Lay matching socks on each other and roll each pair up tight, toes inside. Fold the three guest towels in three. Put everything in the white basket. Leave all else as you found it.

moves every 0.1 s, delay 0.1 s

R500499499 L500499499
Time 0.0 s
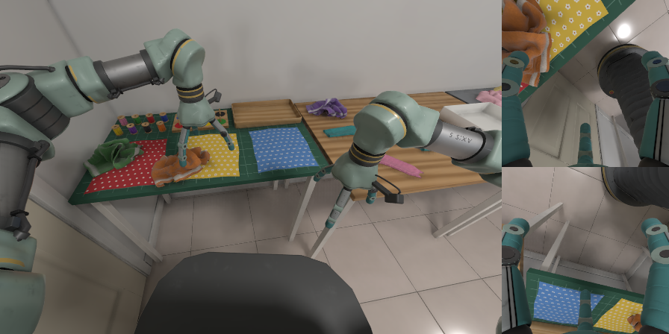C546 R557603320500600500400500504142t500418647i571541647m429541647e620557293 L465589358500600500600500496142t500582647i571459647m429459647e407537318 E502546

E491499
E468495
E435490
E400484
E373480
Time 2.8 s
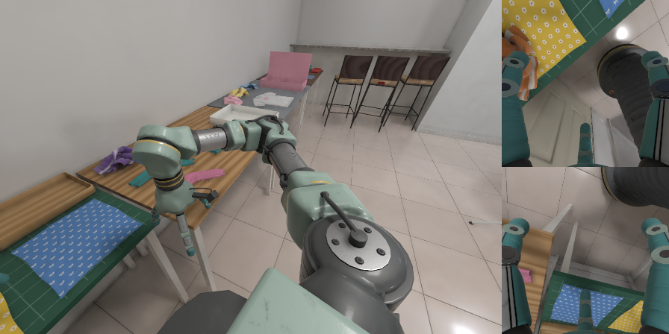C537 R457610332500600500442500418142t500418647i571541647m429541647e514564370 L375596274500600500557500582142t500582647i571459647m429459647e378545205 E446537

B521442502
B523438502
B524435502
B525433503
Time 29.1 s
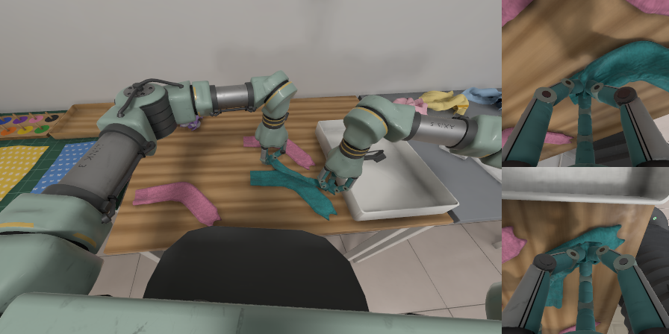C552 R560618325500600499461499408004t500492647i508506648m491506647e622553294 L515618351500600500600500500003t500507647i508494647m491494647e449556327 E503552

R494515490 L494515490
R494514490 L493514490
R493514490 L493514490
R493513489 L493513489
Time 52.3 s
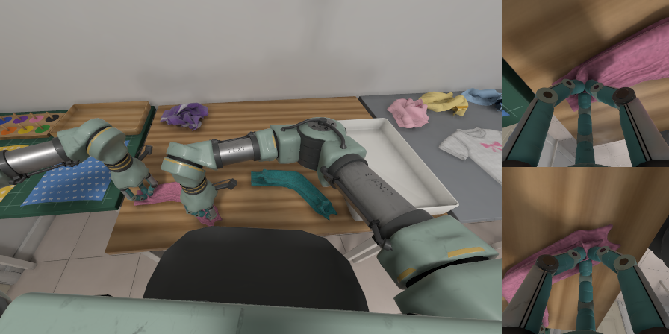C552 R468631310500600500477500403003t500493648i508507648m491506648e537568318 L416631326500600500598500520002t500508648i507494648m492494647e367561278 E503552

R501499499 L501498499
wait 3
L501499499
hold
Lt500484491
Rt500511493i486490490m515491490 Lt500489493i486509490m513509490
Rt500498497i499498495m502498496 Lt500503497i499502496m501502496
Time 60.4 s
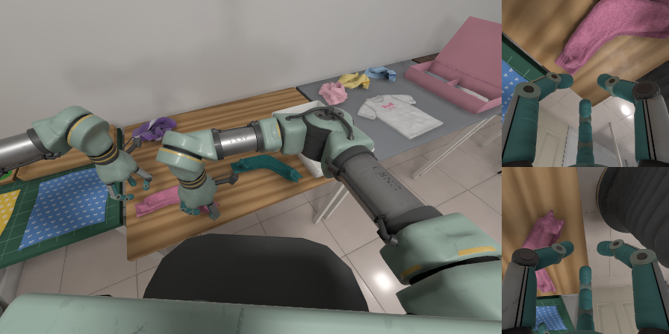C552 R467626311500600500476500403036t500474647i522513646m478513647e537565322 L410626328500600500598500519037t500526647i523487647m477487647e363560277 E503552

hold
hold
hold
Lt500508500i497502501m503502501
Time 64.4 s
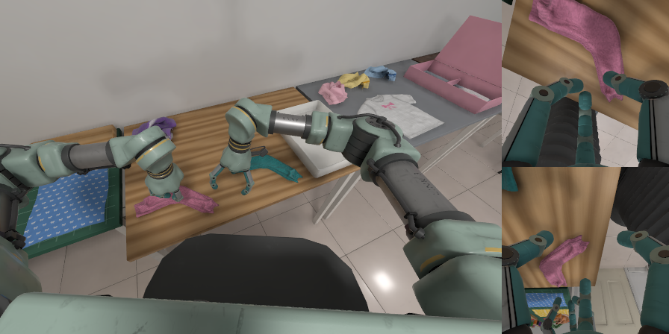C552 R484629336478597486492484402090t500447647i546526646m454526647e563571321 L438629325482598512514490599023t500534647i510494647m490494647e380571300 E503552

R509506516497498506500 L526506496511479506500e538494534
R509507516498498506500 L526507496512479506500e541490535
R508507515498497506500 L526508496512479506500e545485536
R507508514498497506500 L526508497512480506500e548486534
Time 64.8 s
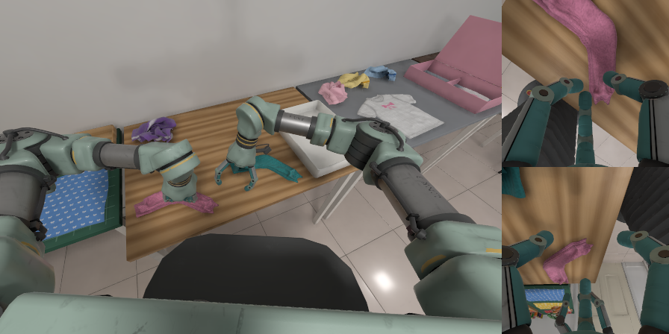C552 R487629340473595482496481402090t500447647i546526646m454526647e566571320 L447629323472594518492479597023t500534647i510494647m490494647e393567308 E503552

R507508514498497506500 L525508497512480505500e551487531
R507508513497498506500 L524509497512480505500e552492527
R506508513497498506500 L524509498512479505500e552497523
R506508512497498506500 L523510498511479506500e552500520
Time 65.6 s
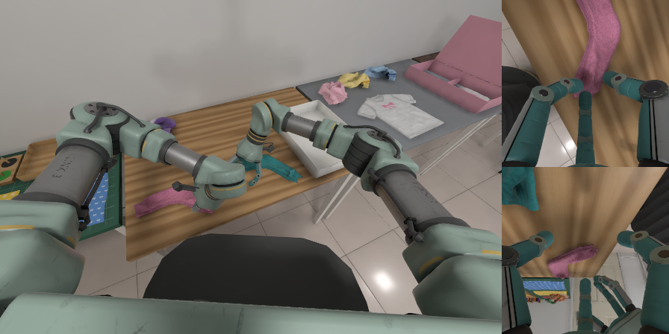C552 R490634348462589475505475403090t500447647i546526646m454526647e567576318 L460635322451584524458453578023t500534647i510494647m490494647e424562324 E503552

R503508507498498505500 L516514498517485507500e553503507
R502508506499498504500 L516515499518487508500e556506504
R502508506499498504500 L515516499519488509500e556506502
R502508505499499504500 L515517499519488509500e557510498
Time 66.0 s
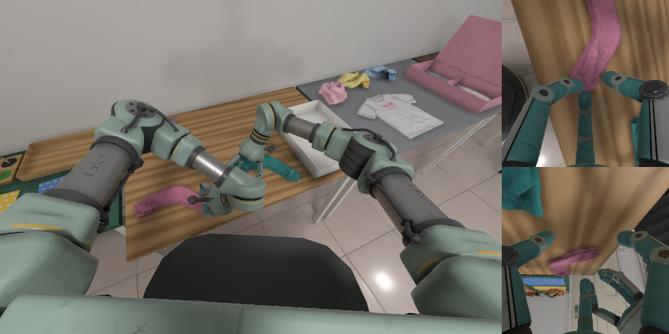C552 R490637351458587472508473404090t500447647i546526646m454526647e565578318 L465640322441575529451437560023t500534647i510494647m490494647e440563327 E503552

R502509505499499505500 L513518499519488509500e555512495
R502509504498499505500 L513519500518488509500e553514492
R501509503498498504500 L511519500517489508500e548515490
R500508503499498504500 L510518500516490508500e543514489
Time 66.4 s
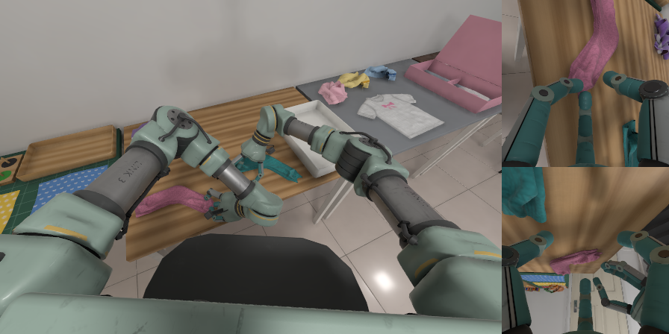C552 R491640353454584470511472405090t500447647i546526646m454526647e564580317 L469645323429562534451422540023t500534647i510494647m490494647e457567326 E503552

R500506502 L507516500514491506500e536514489
R500504501499499502500 L506512500511493505500e528512490
R500502500 L503507500507495503500e518508493
L502503499
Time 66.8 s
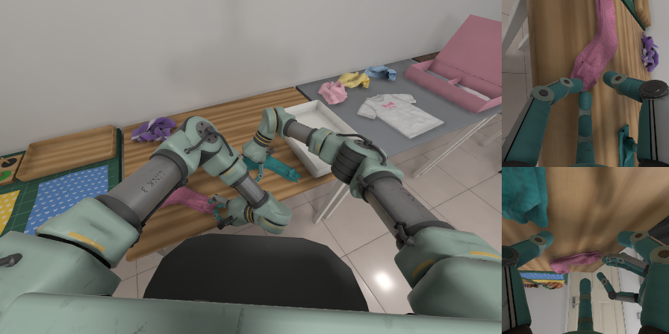C552 R491642354452582469513471405090t500447647i546526646m454526647e561581317 L471650323422552536454414523023t500534647i510494647m490494647e470571322 E503552

hold
hold
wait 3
L499499500
R499498498 L498499500
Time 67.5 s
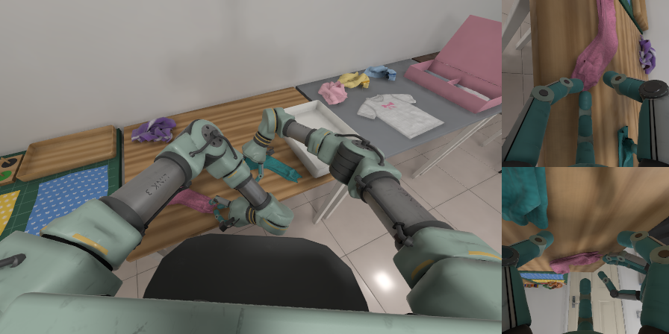C552 R491643354452582468513471405090t500447647i546526646m454526647e560581317 L471651323421550535454414521023t500534647i510494647m490494647e472572321 E503552

hold
hold
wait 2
R500499498 L500500499
L500501499
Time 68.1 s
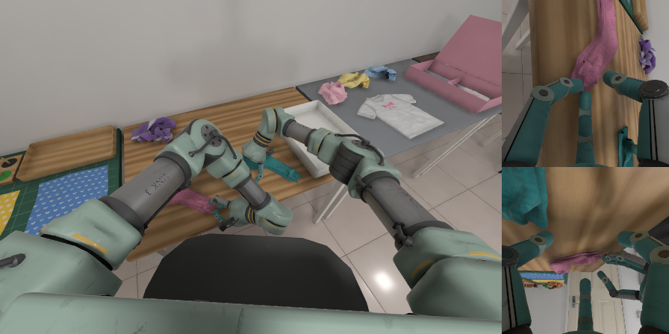C552 R491643354452582468513471405090t500447647i546526646m454526647e560581317 L471651323421550535454414521023t500534647i510494647m490494647e472572322 E503552

L501502498
L501503498501501500500
L501503498
L501503498
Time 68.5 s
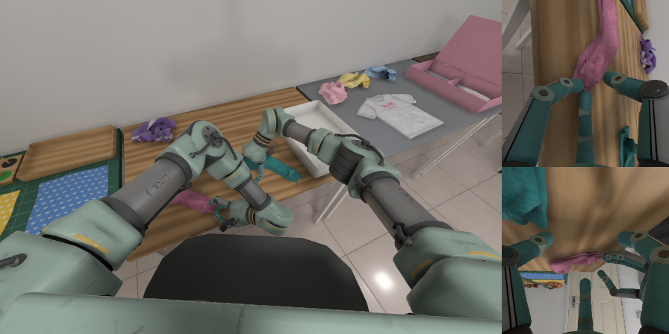C552 R491643354452582468513471405090t500447647i546526646m454526647e560581317 L471652323421550536455413521023t500534647i510494647m490494647e472573321 E503552

L501503499
L500503499
L500504499
L500504499
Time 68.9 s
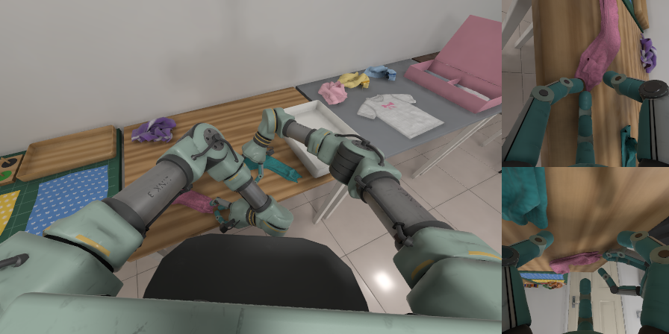C552 R491643354452582468513471405090t500447647i546526646m454526647e560581317 L472653323421550536455413521023t500534647i510494647m490494647e473574321 E503552

L500503499
L500503499
L499503499
L499503499
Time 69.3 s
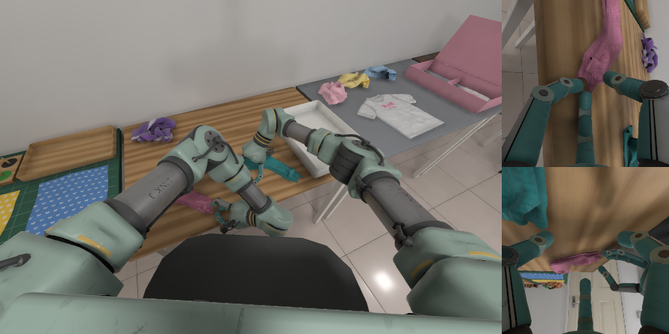C552 R491643354452582468513471405090t500447647i546526646m454526647e560581317 L472655323421550536455413521023t500534647i510494647m490494647e473575320 E503552

L499503499
L499503499
L499499499i500498500m500498500
L499498499i501496501m500496501
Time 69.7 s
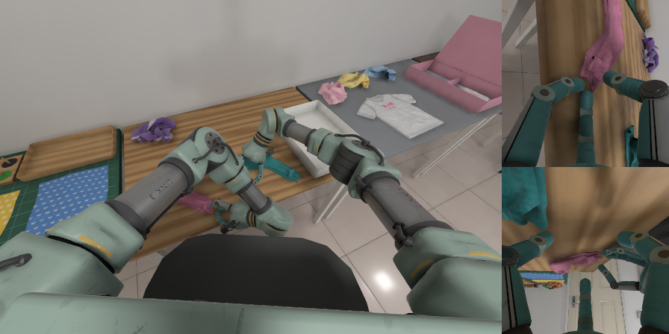C552 R491643354452582468513471405090t500447647i546526646m454526647e560581317 L472655323421550536455413521021t500534647i510496646m490496646e473576320 E503552

Li501494501m500494501
Li501493501m500493501
Li501493501
hold
hold
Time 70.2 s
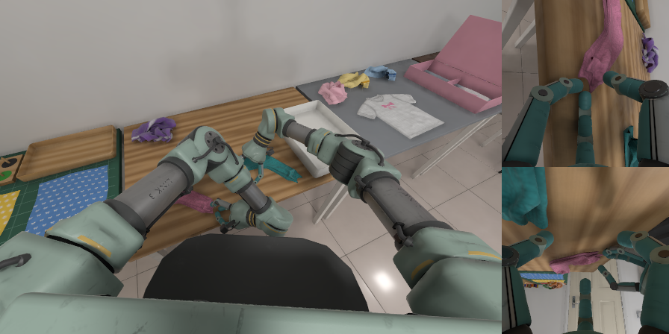C552 R491643354452582468513471405090t500447647i546526646m454526647e560581317 L472655323421550536455413521023t500534647i510493646m490493647e473575320 E503552

L499500499
L498499500
L496499500
L495500501
L494500501
L493500502
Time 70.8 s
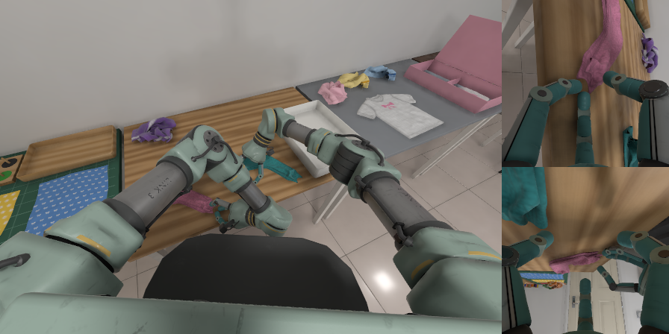C552 R491643354452582468513471405090t500447647i546526646m454526647e560581317 L471655323421550536455413521024t500534647i510492646m490492646e472575321 E503552

L493500502
L493500502
L493500502
L493500502
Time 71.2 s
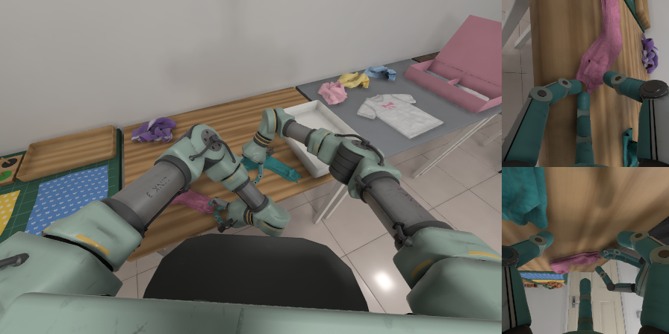C552 R491643354452582468513471405090t500447647i546526646m454526647e560581317 L470655324421550536454413521024t500534647i509492646m491492646e471575321 E503552

L493500502
L494499501
L494498501
L494497501
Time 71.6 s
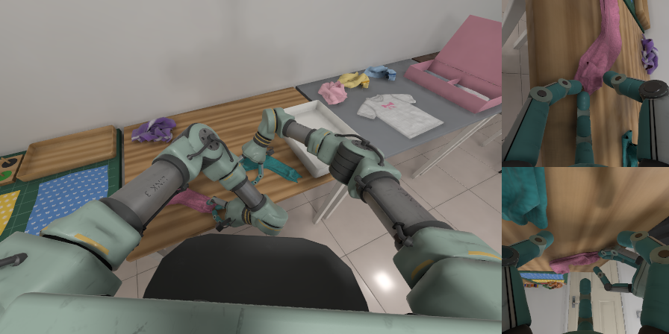C552 R491643354452582468513471405090t500447647i546526646m454526647e560581317 L468654325421550536455413521024t500534647i509491646m491491646e470574322 E503552

hold
Li501507500m498507500
Li500508500m499507500
Li499508500m499507500
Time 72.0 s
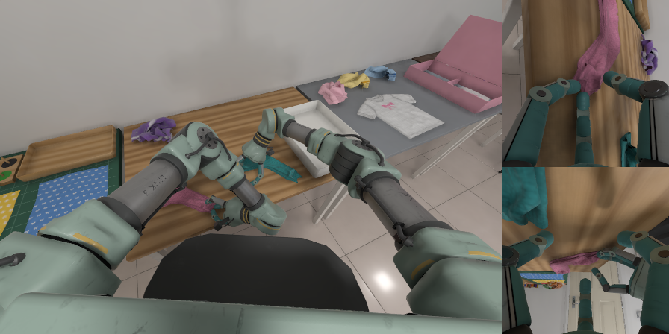C552 R491643354452582468513471405090t500447647i546526646m454526647e560581317 L467654325421550536455413521024t500534647i511492647m490493647e469574322 E503552

Li499501500m501501500
Li500498500m501498500
hold
hold
L499500499i500499500
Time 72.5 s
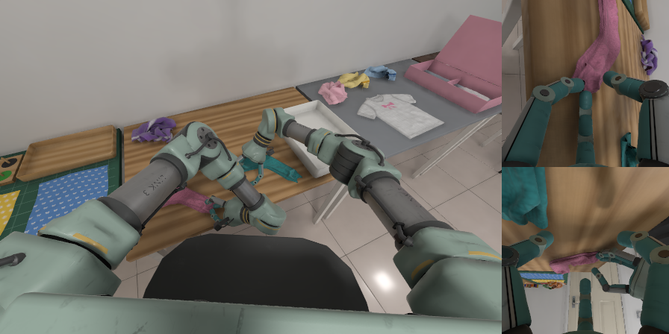C552 R491643354452582468513471405090t500447647i546526646m454526647e560581317 L467654325421550536455413521022t500534647i510495647m490494647e469574322 E503552

L499501500
L498501500
L498501500
L497500500
L497500500
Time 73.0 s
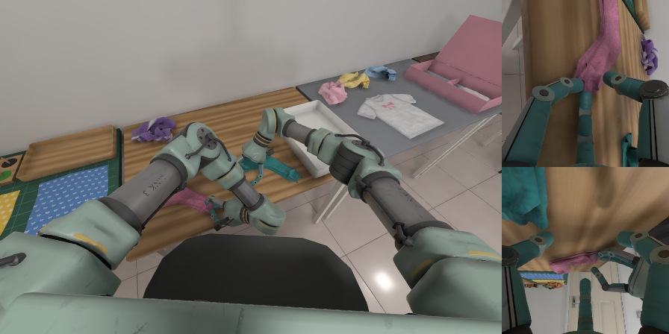C552 R491643354452582468513471405090t500447647i546526646m454526647e560581317 L467655325421550536455413521022t500534647i510494647m490494647e469574322 E503552

L496499501
L496499501
L496499501
L496499501
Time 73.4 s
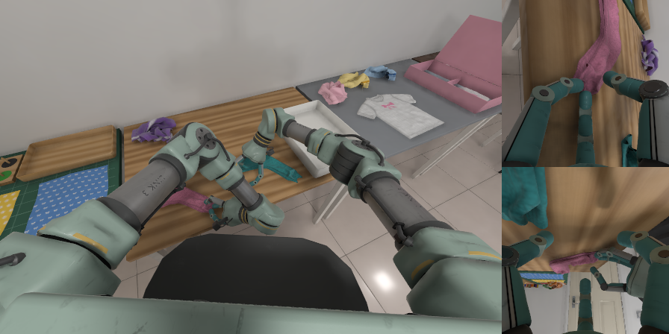C552 R491643354452582468513471405090t500447647i546526646m454526647e560581317 L466655326421550536455413521022t500534647i510494647m490495647e468574322 E503552

L495499501
L495499501
hold
hold
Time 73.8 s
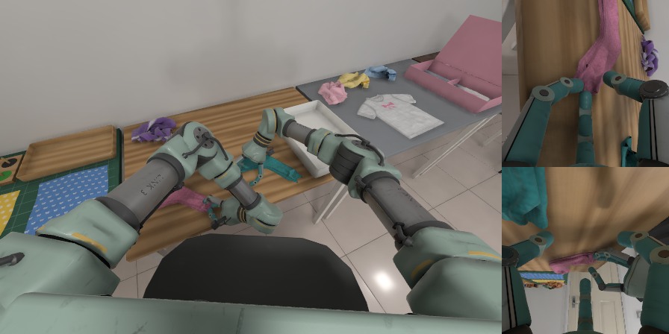C552 R491643354452582468513471405090t500447647i546526646m454526647e560581317 L465655326421550536455413521022t500534647i510494647m490495647e467574322 E503552

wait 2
L498498500
hold
L497497500
L497497500
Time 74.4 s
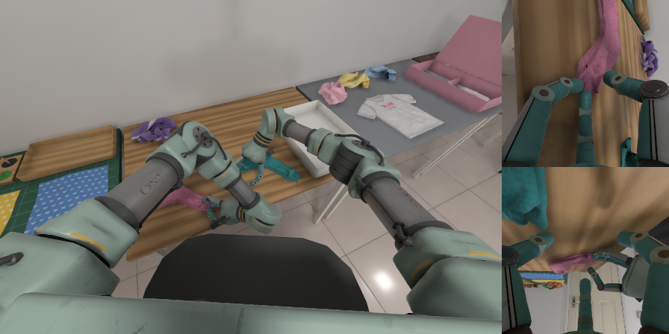C552 R491643354452582468513471405090t500447647i546526646m454526647e560581317 L464655326421550536455413521022t500534647i510494647m490495647e466574323 E503552

L497497500
L497497501
L497497501
L497496501
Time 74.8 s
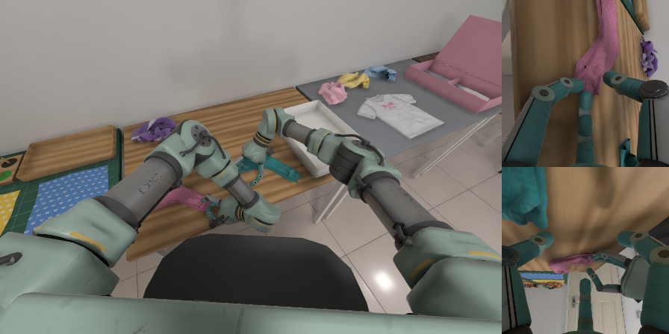C552 R491643354452582468513471405090t500447647i546526646m454526647e560581317 L463654327421550536455413521022t500534647i510494647m491494647e465573323 E503552

L497496500
L497496500
L497496500
L497496500
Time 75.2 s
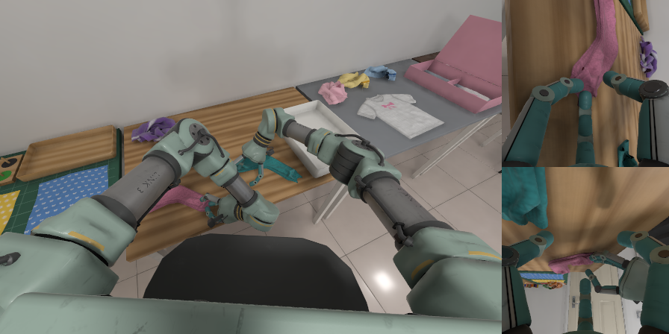C552 R491643354452582468513471405090t500447647i546526646m454526647e560581317 L462653327421550536455413521022t500534647i510494647m491494647e465572323 E503552

L498496500
L498496500
L498496500
L498496500
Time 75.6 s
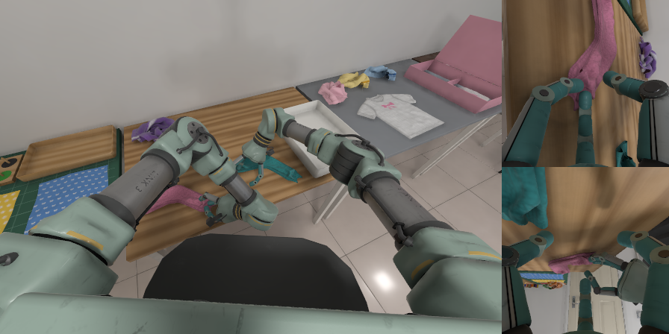C552 R491643354452582468513471405090t500447647i546526646m454526647e560581317 L462653328421550536455413521022t500534647i510494647m491494647e464572324 E503552

hold
L499497499
hold
hold
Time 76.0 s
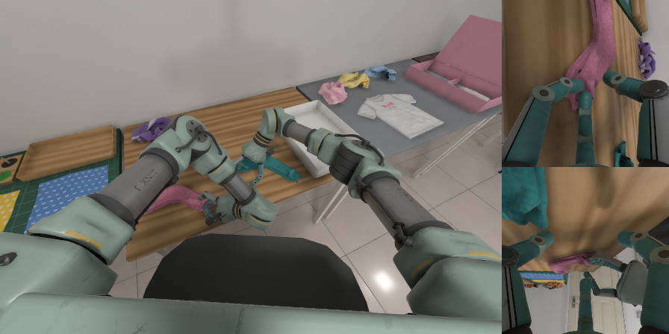C552 R491643354452582468513471405090t500447647i546526646m454526647e560581317 L461652328421550536455413521022t500534647i510494647m491494647e464571324 E503552

hold
L499497499
L498494500
L497491501e501490502
L496490501e501486503
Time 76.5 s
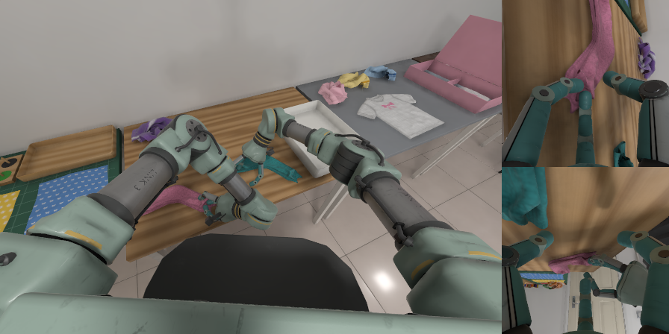C552 R491643354452582468513471405090t500447647i546526646m454526647e560581317 L461651328421550536455413521022t500534647i510494647m491494647e463570324 E503552

L495490502
L493492502
L491493503
L488494504
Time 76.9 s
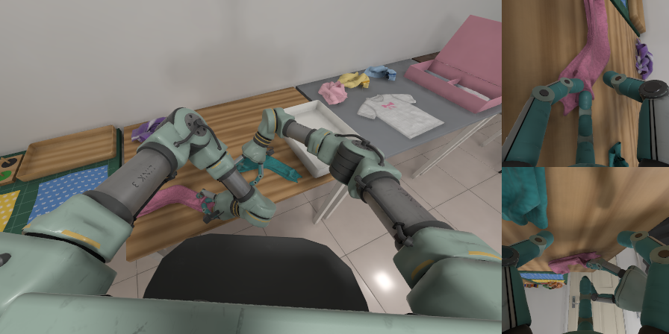C552 R491643354452582468513471405090t500447647i546526646m454526647e560581317 L460649328421550536455413521022t500534647i510494647m490494647e463567325 E503552

L487496505
L486497505
L486497505
L486498505
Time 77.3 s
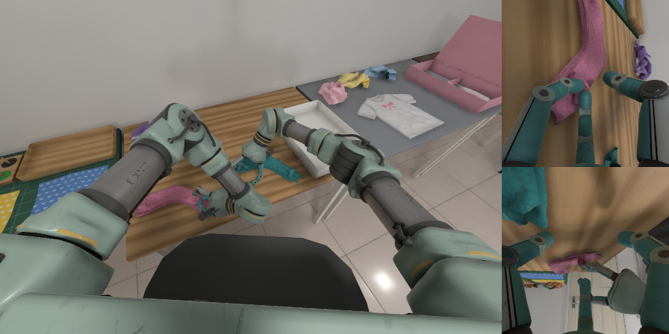C552 R491643354452582468513471405090t500447647i546526646m454526647e560581317 L456648330421550536455413521022t500534647i510494647m490494647e460565326 E503552

L487499505
L488502505
L490504504
L491506504
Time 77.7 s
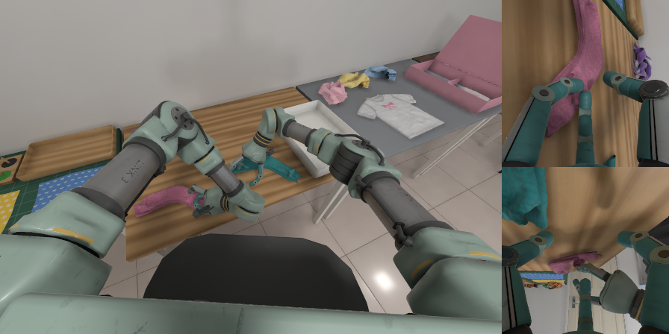C552 R491643354452582468513471405090t500447647i546526646m454526647e560581317 L452647332421550536455413521022t500534647i510494647m490494647e457564326 E503552

L492506503
L494505502
L496503500
hold
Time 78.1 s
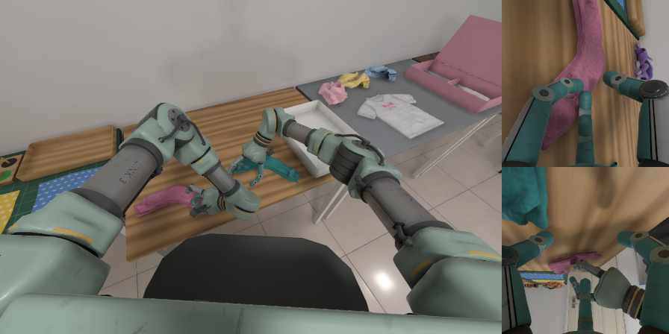C552 R491643354452582468513471405090t500447647i546526646m454526647e560581317 L449650333421550536455413521022t500534647i510494647m490494647e455565326 E503552

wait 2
L500499499
L500500499
L500501499
L500502499
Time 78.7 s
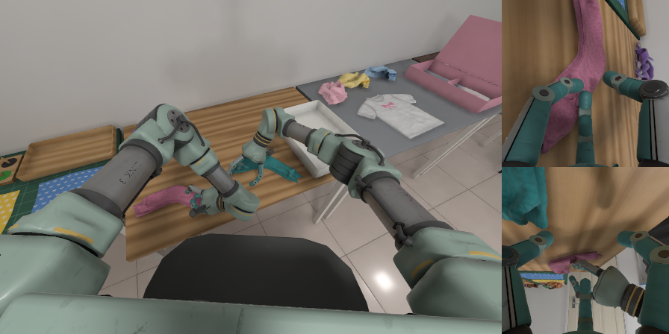C552 R491643354452582468513471405090t500447647i546526646m454526647e560581317 L449650333421550536455413521022t500534647i510494647m490494647e454566326 E503552

L500503499
L500503499
L500503499
L500503500
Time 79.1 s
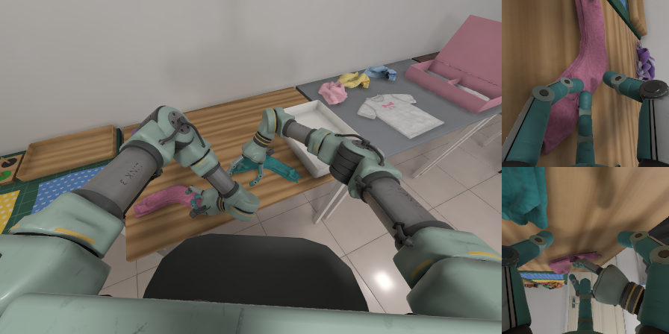C552 R491643354452582468513471405090t500447647i546526646m454526647e560581317 L449651333421550536455413521022t500534647i510494647m490494647e454567326 E503552

L500503500
L500503499
L500503499
L500503499
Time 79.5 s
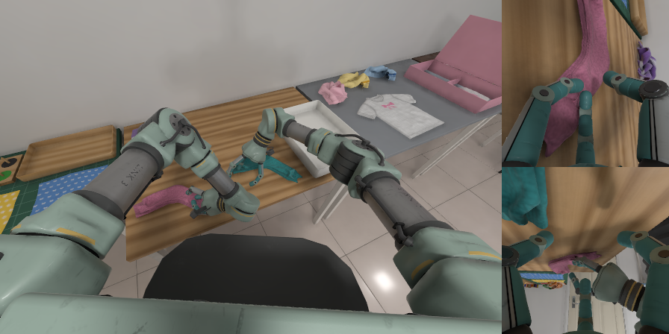C552 R491643354452582468513471405090t500447647i546526646m454526647e560581317 L449653333421550536455413521022t500534647i510495647m490495647e454568326 E503552

L500503499
L500504499
L500504499
L500498499
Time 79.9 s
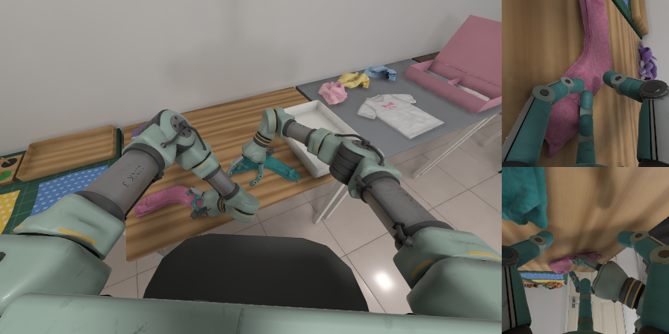C552 R491643354452582468513471405090t500447647i546526646m454526647e560581317 L449654333421550536455413521021t500534647i510496646m491497646e455569326 E503552

hold
hold
hold
L499499499
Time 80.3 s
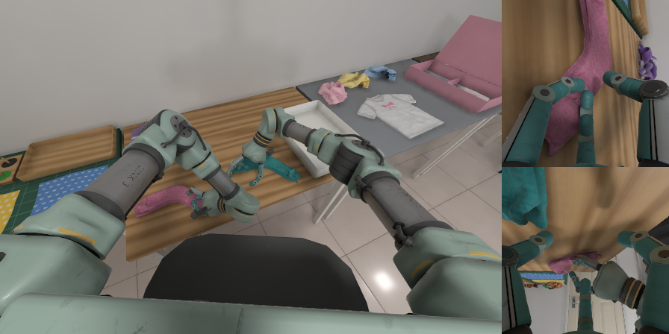C552 R491643354452582468513471405090t500447647i546526646m454526647e560581317 L449653333421550536455413521020t500534647i510496646m491497646e455569326 E503552

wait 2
L500499498
L501499497
L501499495
L502500494
L502500494
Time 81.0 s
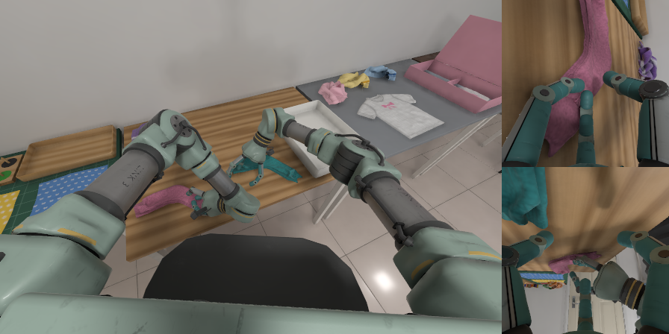C552 R491643354452582468513471405090t500447647i546526646m454526647e560581317 L449653333421550536455413521021t500534647i510496646m490496646e455569326 E503552

L502499494
L502499495
L502499494
L502500494
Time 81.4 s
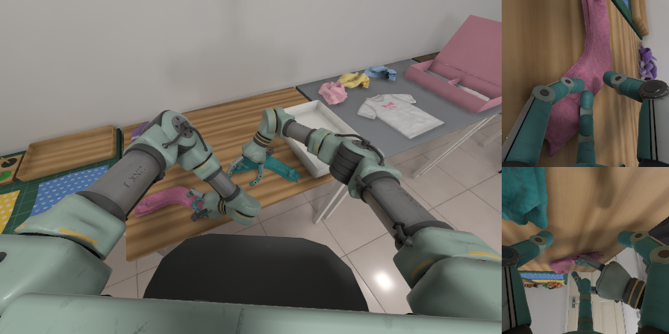C552 R491643354452582468513471405090t500447647i546526646m454526647e560581317 L450653331421550536455413521021t500534647i510496646m490496646e455569325 E503552

L502499494
L502499495
L502499495
hold
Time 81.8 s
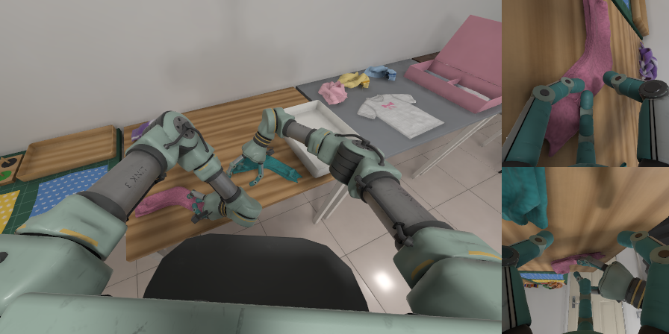C552 R491643354452582468513471405090t500447647i546526646m454526647e560581317 L450653330421550537455413521021t500534647i510496646m490497646e456569325 E503552

hold
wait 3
L500498499
L500496499
hold
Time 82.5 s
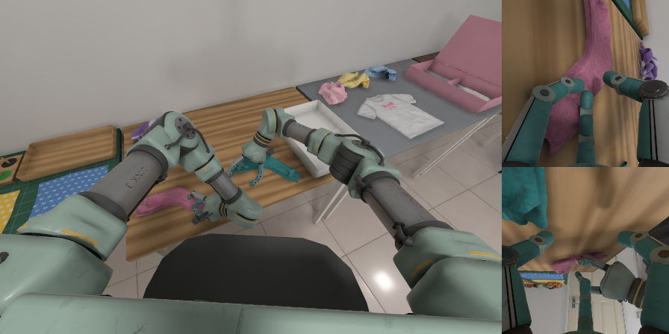C552 R491643354452582468513471405090t500447647i546526646m454526647e560581317 L451653329421550536455413521021t500534647i510496646m490497646e457570325 E503552

L501496499
L501497498
L502498498
L502498498
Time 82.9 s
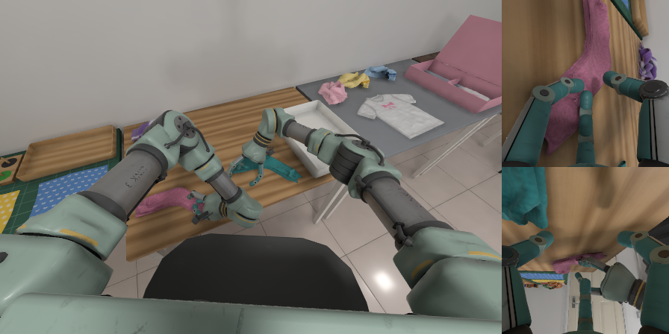C552 R491643354452582468513471405090t500447647i546526646m454526647e560581317 L451653329421550536455413521021t500534647i510495647m490496646e457569325 E503552

L503499498
L503499498
L503499497
L503499497
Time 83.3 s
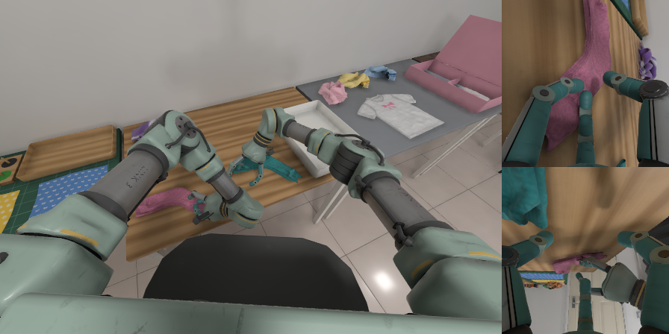C552 R491643354452582468513471405090t500447647i546526646m454526647e560581317 L452653329421550536455413521021t500534647i510495647m491495646e458569325 E503552

L504499497
L504499497
L505499497
L505499497
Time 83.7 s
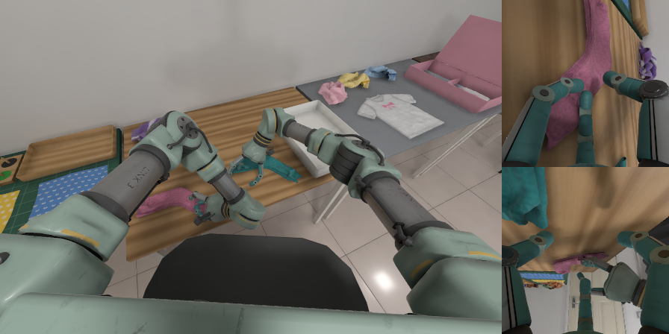C552 R491643354452582468513471405090t500447647i546526646m454526647e560581317 L453653328421550536455413521021t500534647i510495647m491495646e459569325 E503552

L505499497
L505499497
L505498497
L506498496
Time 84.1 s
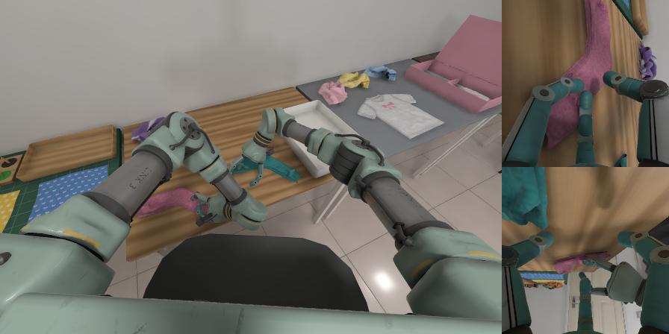C552 R491643354452582468513471405090t500447647i546526646m454526647e560581317 L454653328421550536455413521021t500534647i510495647m491495646e460570325 E503552

L506498496
hold
hold
hold
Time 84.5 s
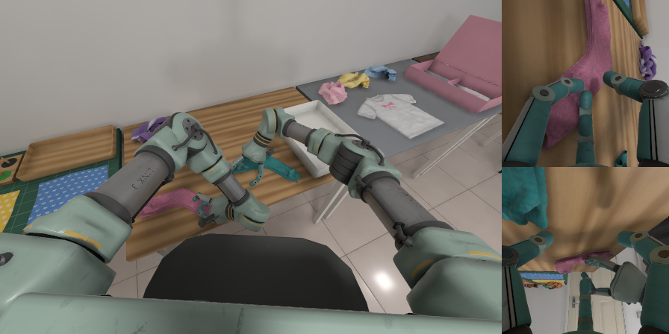C552 R491643354452582468513471405090t500447647i546526646m454526647e560581317 L456652327421550536455413521021t500534647i510495647m491495646e462570324 E503552

hold
L500497499
L500496499
L501495499
L501495499
hold
